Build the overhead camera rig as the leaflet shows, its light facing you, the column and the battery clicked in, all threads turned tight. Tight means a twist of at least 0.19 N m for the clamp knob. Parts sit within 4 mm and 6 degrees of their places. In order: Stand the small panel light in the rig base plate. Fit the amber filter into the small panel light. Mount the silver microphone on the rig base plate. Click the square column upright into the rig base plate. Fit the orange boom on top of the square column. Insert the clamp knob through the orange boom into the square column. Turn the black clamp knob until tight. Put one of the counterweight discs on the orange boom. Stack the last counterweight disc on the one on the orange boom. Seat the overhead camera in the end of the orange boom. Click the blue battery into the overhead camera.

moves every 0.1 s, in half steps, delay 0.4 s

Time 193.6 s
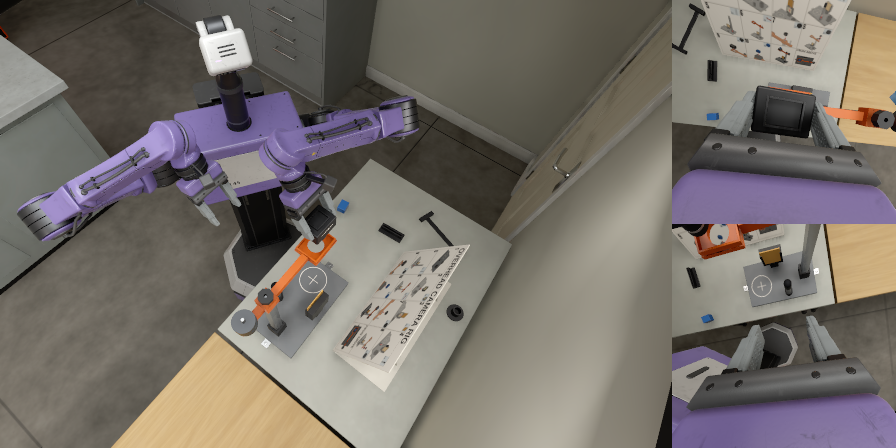C561 R442696365536589471437500422060e351681354 L500694356538588470438500421076e548663417

hold
L500498500
hold
hold
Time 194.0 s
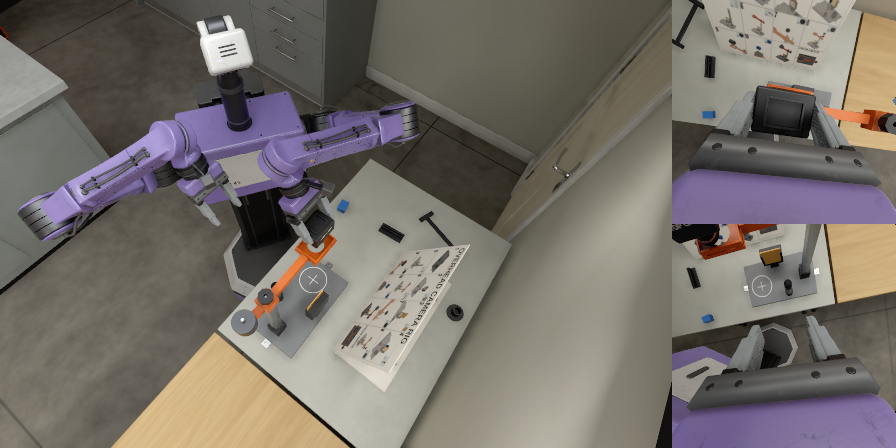C561 R442696366536589471437500422060e351681354 L499698356538588471440500420076e548664415

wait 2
L498498500
L498500496
L499500492500500502500
L499500490
L499500490
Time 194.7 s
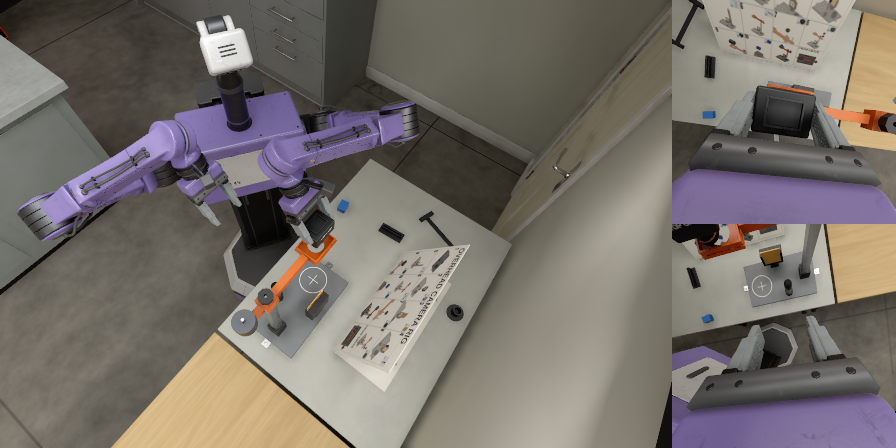C561 R442696366536589471437500422060e351681354 L499698356538588471440500420076e549665415

L499500490
L499502492502502500500
L499502492
L499504494
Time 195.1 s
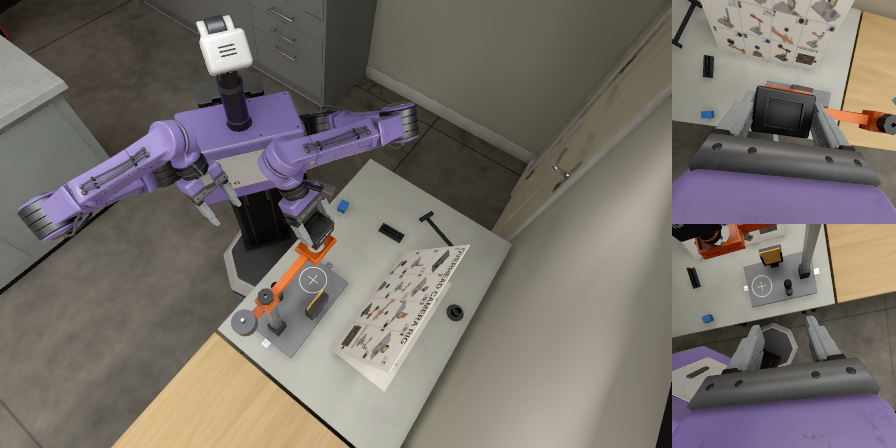C561 R442696366536589471437500422060e351681354 L499698354537588471440499420076e548665414

L500506496
L500508498
L500508500
L500508502
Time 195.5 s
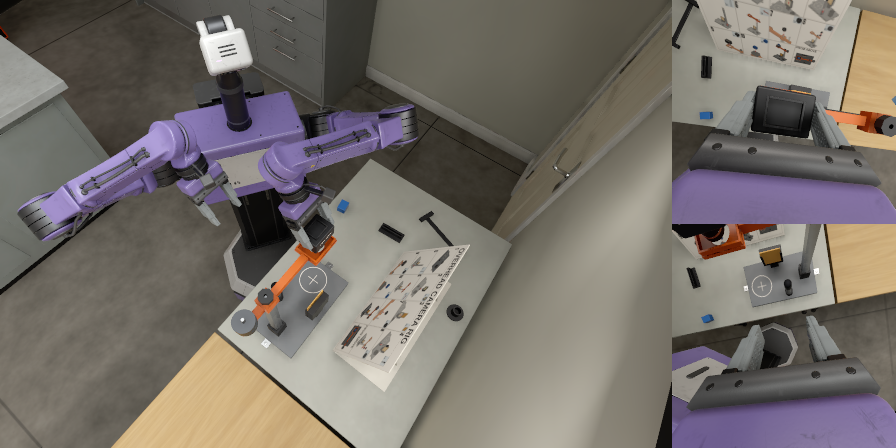C561 R442696366536589471437500422060e351681354 L499698352537588471439500421076e548665413

L500508502
L498510502
L498510500
L500510500
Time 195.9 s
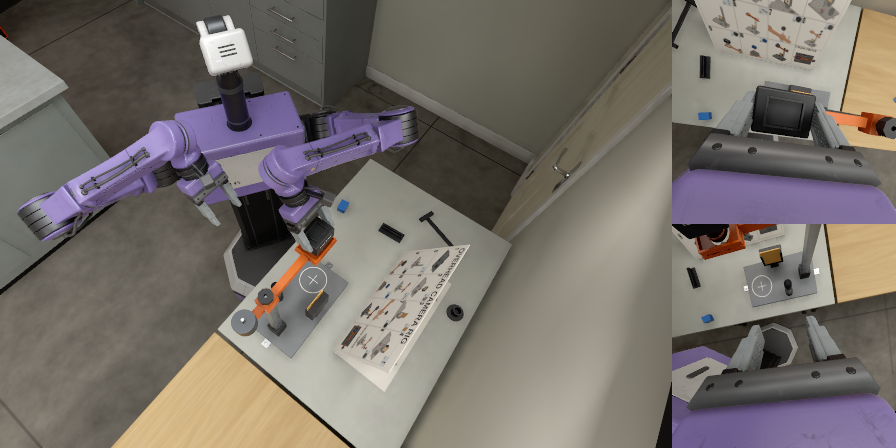C561 R442696366536589471437500422060e351681354 L499700352537589472439500421076e548666413

L500510500
L500510502
L500508502
L500508502
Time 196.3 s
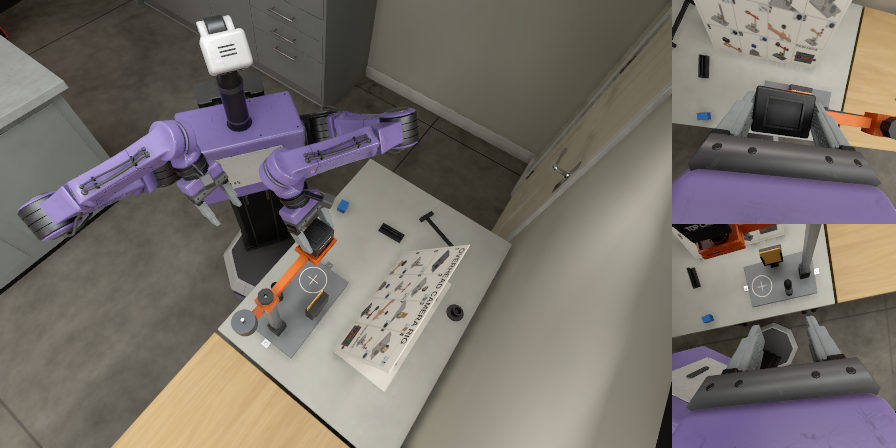C561 R442696366536589471437500422060e351681354 L499702352537588471439500421076e549667412

L500510502
L498510502
L498510500
L500508500
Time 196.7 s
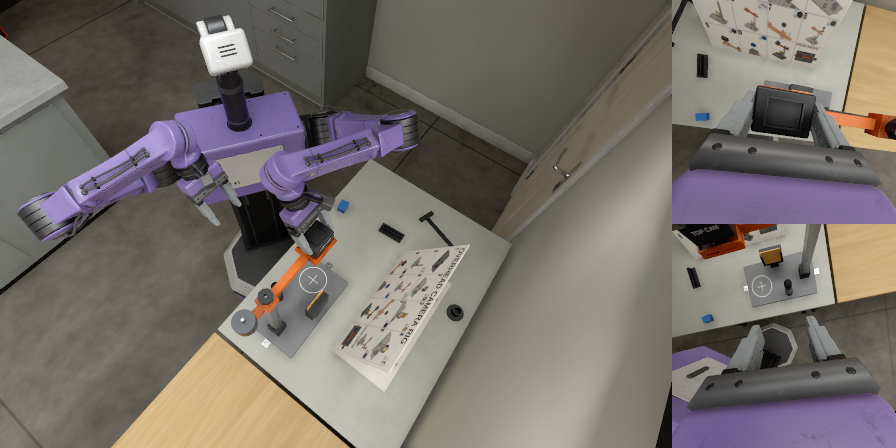C561 R442696366536589471437500422060e351681354 L499705352537588471439500421076e549668412

L500510500
L500508502
L500508502
L500506502500498500500
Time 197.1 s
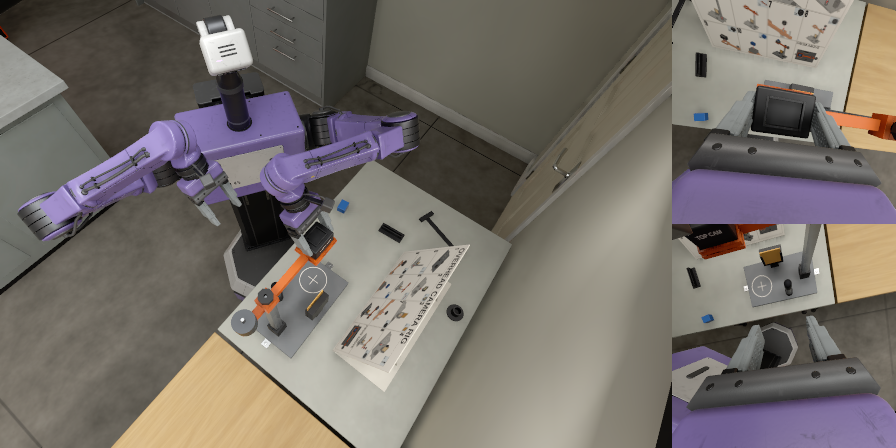C561 R442696366536589471437500422060e351681354 L499707352537588471439500421076e550669411

hold
hold
hold
L500498500500500500500
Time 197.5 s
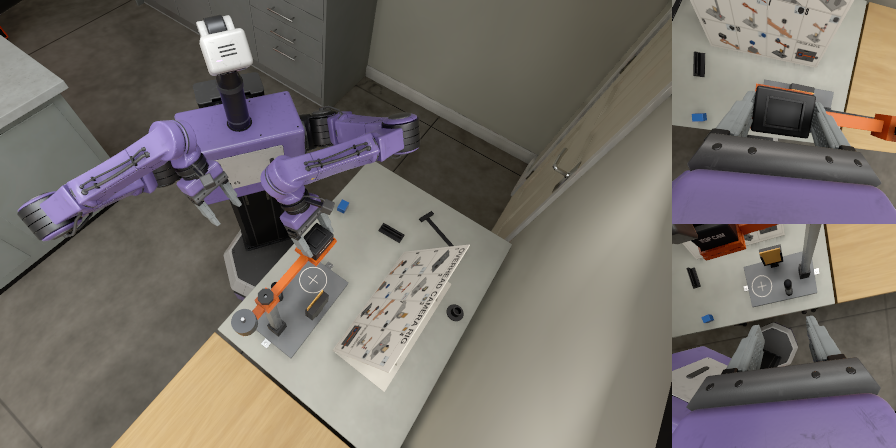C561 R442696366536589471437500422060e351681354 L499708352537588471439500421076e550670411

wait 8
L500500500500500500518
hold
hold
hold
hold
hold
hold
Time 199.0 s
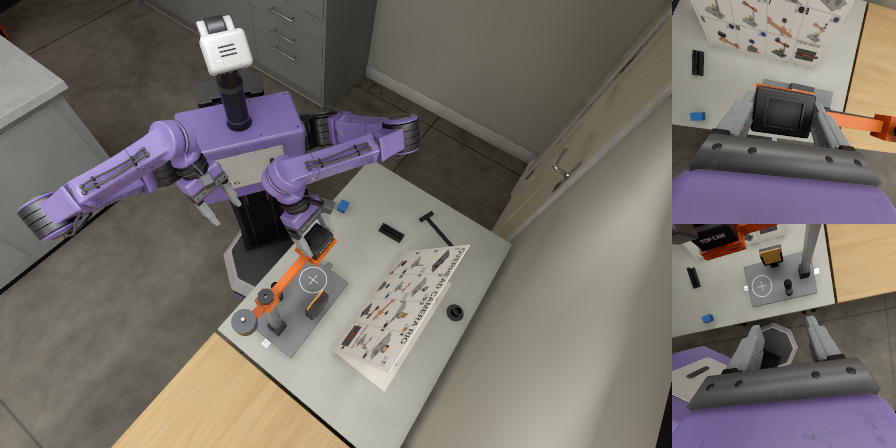C561 R442696366536589471437500422060e351681354 L499709352536589471440499420076e551671411

hold
L491480507502500498500
R502502502500498500500 L485460513502502498500
R515514511500492498500 L491442505500510498500
R532530523500482498500 L511442487498520500500
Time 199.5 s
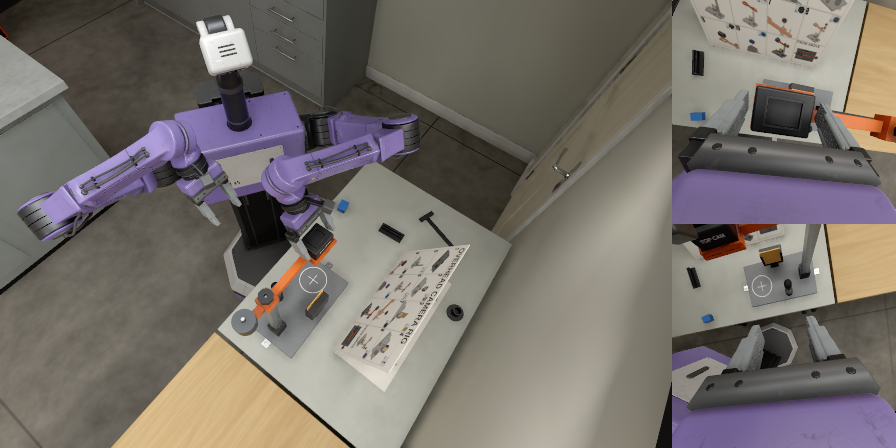C561 R442696366536589471437500422060e351681354 L499709352536589471440499420094e551671411

R555548533500470498500 L546466460496530498500
R570562541500462498500 L576496439496536498500
R576568545502458496500 L594518425496540498500
R574568547503456494500 L596522423496542498500
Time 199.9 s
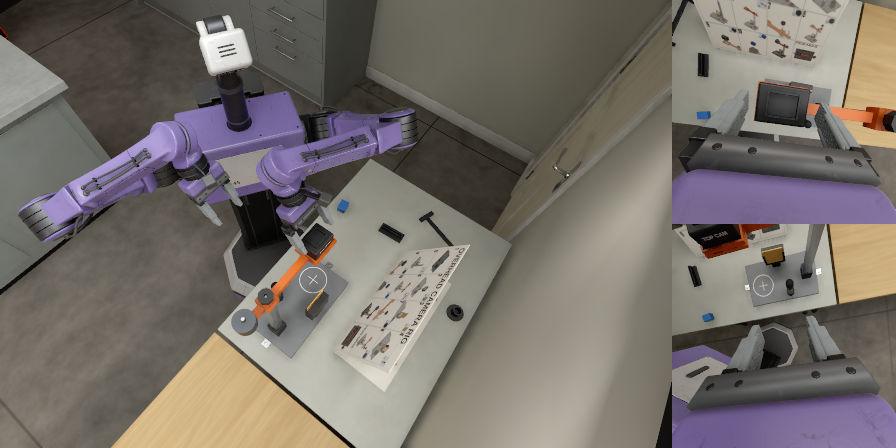C561 R444698367537589472439501421060e351681354 L497701353536588470437500423094e548667412

R570566547501454494500 L592522424496542498500
R566566548501454494500 L589520426494542495500
R566564548501456494500 L587520426494542495500
R568564547501456494500 L587520428494540497500
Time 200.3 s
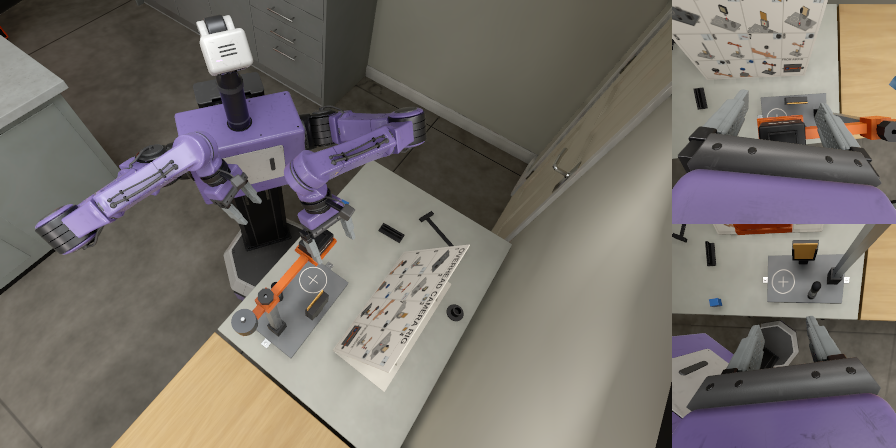C561 R456709374544588483460502408060e359685348 L511700342529587461420499440094e555671416

R566562544500456496500 L576518437496534498500
R564562544502456496500 L563516450496528498500
R562560544503456494500 L542510464496520498500
R560562544501454494500e563548490 L526504478498512500500
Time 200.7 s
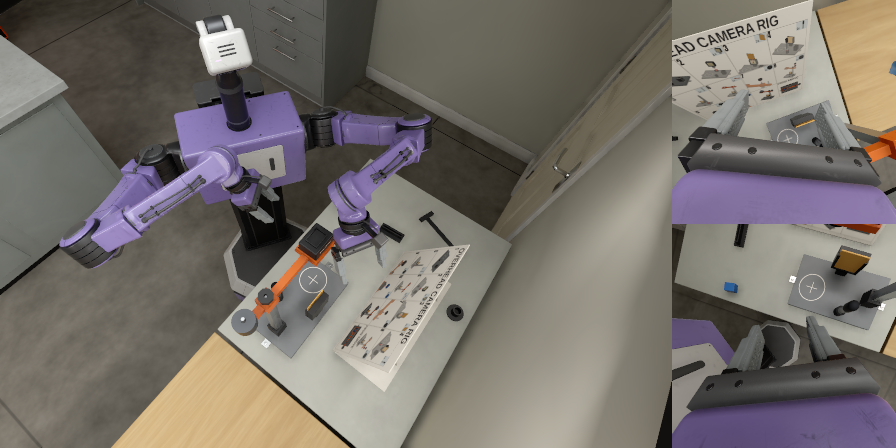C561 R468721384550587496488503401060e370691342 L528704328519586452407500463094e563680420

R560562544501456494500e565548494 L511502489498506500500
R562562544501456494500e566548498
R562562544501456494500e566546502
R562562544500456496500
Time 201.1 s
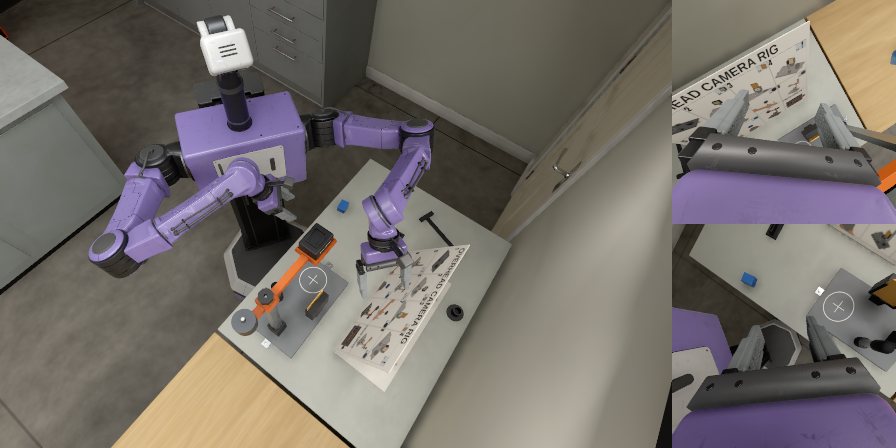C561 R480733392550586512516504401060e382698339 L539706319511585448402501480094e565686421

R562562544500456496500
R562564544501456494500
R564566544501456494500
R564566544501456494500
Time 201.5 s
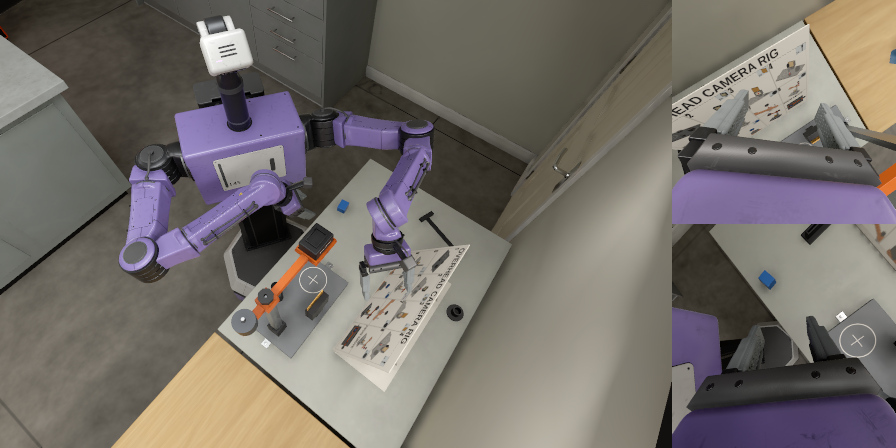C561 R492744401548584526544504410060e395707339 L540707318510584448402501481094e565686421

R564568544500456496500
R562568544500458496500
R556562540500462496500
R549552533500468496500
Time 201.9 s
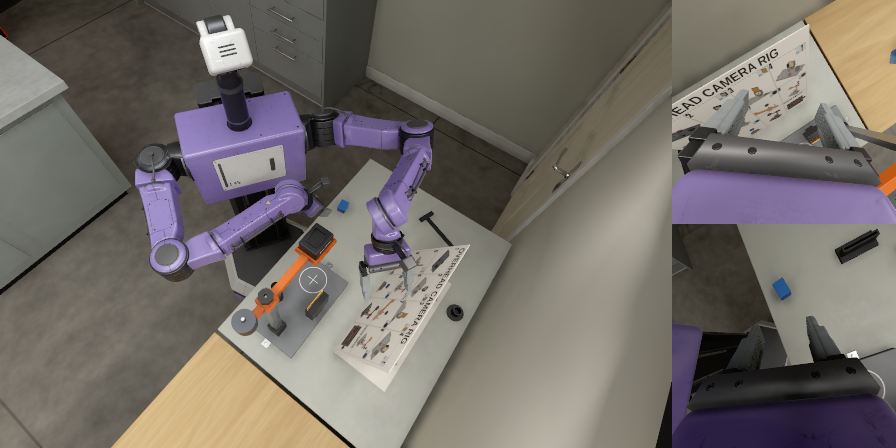C561 R503756409540583540567503426060e408714342 L540707318511584448402501481094e565686421

R536538524500478496500
R525524514500486496500
R511512507
hold
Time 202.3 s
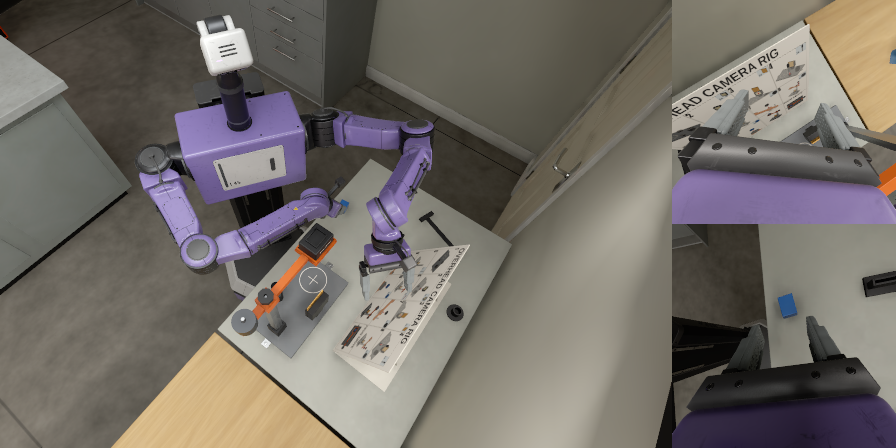C561 R514768418530581549584501446060e423721349 L540707318511584448402501481094e565686421

hold
hold
hold
hold
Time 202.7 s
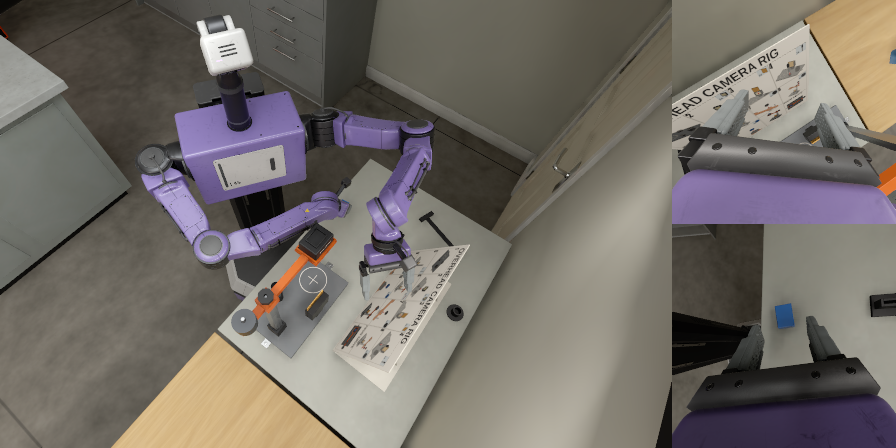C561 R519772420527581552589500454060e429724353 L540707318511584448402501481094e565686421

hold
R505514509
R510528519
R515542528
R517546532
R515546532
R513538529
R510528519
